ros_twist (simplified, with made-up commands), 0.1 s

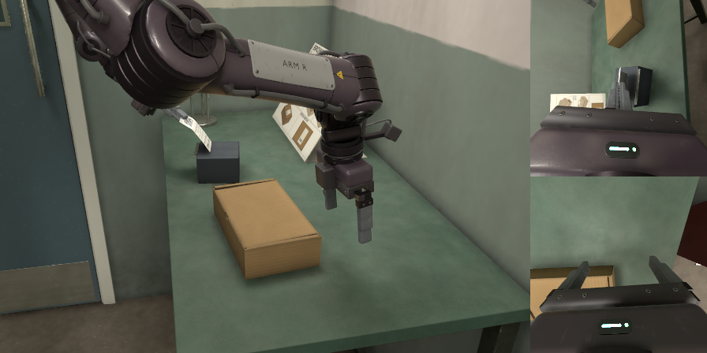R 564 -216 106, 14 -2 -99, -11 -99 0, 110. L 430 299 155, 51 -69 -52, -53 23 -82, 0. Base. Camera 112 -803 532, 40 81 -43, 90 -44 1

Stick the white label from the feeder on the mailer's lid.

right_twist: {linear: {x: 0.000, y: 0.000, z: 0.000}, angular: {x: 0.00, y: 0.00, z: 0.00}}
right_gripper: {position: 0.110}
left_twist: {linear: {x: -0.002, y: 0.002, z: 0.020}, angular: {x: 0.00, y: 0.00, z: 0.00}}
left_gripper: {position: 0.000}
cmd_vel: {linear: {x: 0.000, y: 0.000}, angular: {z: 0.00}}
